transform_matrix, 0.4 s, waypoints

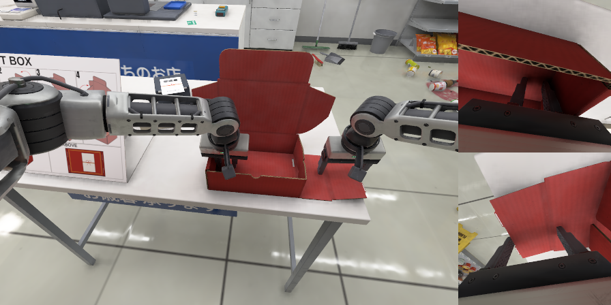R 538 -227 821, 22 -9 -97, -2 100 -9, 87. L 526 74 817, 30 0 -95, -3 100 0, 30. Base. Head 8 45. Camera 117 11 1269, 70 10 -71, 14 -99 0
right matrix: -0.975 -0.022 0.220 0.538 -0.042 0.995 -0.087 -0.227 -0.217 -0.094 -0.972 0.821; gripper: 0.087
left matrix: -0.953 -0.028 0.302 0.526 -0.028 1.000 0.004 0.074 -0.302 -0.005 -0.953 0.817; gripper: 0.030
base: 0.000 0.000 0.000
head: 0.139 0.787

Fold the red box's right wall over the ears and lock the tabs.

right matrix: -0.975 -0.022 0.219 0.537 -0.087 0.952 -0.293 -0.215 -0.202 -0.304 -0.931 0.827; gripper: 0.081
left matrix: -0.955 -0.027 0.294 0.525 -0.026 1.000 0.007 0.075 -0.294 -0.001 -0.956 0.804; gripper: 0.029
head: 0.137 0.786
